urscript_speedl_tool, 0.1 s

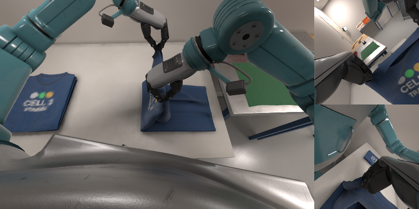R 10 299 177, -6 100 0, -100 -7 -4, 0, tips 15 31 124, 21 46 124, 4 46 125. L 1 299 392, 14 99 1, -99 14 -4, 0, tips 17 -42 124, 21 -55 125, 5 -52 124. Base. Camera 585, 0 89 46, 100 0 0

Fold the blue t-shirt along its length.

speedl(in_tool([-0.014, 0.100, 0.007, -0.03, 0.02, -0.11]), a=5) # right
rq_move(255) # right
set_thumb([0.000, 0.000, 0.000]) # right
set_index([0.000, 0.000, 0.000]) # right
set_middle([0.000, 0.000, 0.000]) # right
speedl(in_tool([-0.010, 0.119, -0.014, 0.00, -0.01, -0.07]), a=5) # left
rq_move(255) # left
set_thumb([0.000, 0.000, 0.000]) # left
set_index([0.000, 0.000, 0.000]) # left
set_middle([0.000, 0.000, 0.000]) # left
set_base([0.003, -0.073, -0.11])
